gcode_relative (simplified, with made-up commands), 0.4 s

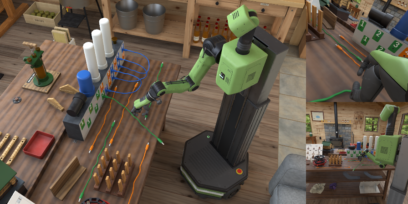R 513 -239 878, 13 13 -98, 87 -48 5, 9, tips 18 30 106, 18 64 108, 7 43 74, -10 40 66. Base. Camera 1054 756 2345, -35 -54 -76, -84 53 0

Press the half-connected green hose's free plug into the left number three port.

G91 G1 X0.7 Y1.3 Z0.1
M100 (base) -0.4 0.0 5.2
